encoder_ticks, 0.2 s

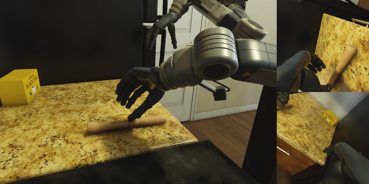R joints -56 74 64 129 -58 -103 -57, 410 -200 152, 0 0 -100, 100 0 0, 96, tips 15 -12 123, 21 106 124, 4 106 125, -13 107 122, -28 104 102. L joints 39 60 -63 68 92 -58 -98, 648 134 56, 62 -16 -77, 10 99 -12, 42, tips 15 -17 124, 21 -74 125, 4 -74 125, -13 -75 122, -27 -77 109. Torso joints 597. Camera 764 540 267, -30 -88 -37, -95 32 1
1412,2889,2782,3520,1393,878,1398,96,15,-12,123,21,106,124,4,106,125,-13,107,122,-28,104,102,2490,2731,1334,2822,3096,1386,937,42,15,-17,124,21,-74,125,4,-74,125,-13,-75,122,-27,-77,109,597

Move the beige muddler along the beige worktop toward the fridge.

1412,2889,2782,3519,1393,879,1398,96,15,-12,123,21,106,124,4,106,125,-13,107,122,-28,104,102,2490,2738,1339,2824,3097,1379,944,40,15,-19,124,21,-74,125,4,-74,125,-12,-75,122,-27,-77,109,597
